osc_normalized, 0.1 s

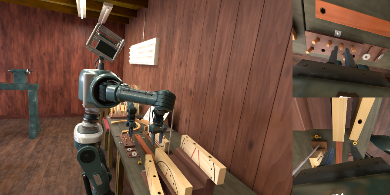R 374 -200 177, 1 -1 -100, -97 -26 -1, 50. L 294 148 81, 0 -1 -100, 2 -100 1, 22. Base. Camera -55 -1059 653, 35 92 -19, 94 -34 8

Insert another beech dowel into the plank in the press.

[-0.069, -0.075, -0.005, 0.005, 0.004, -0.115, 0.09, 0.000, 0.000, 0.000, 0.000, 0.000, 0.000, 0.60, 0.000, 0.000, 0.000]
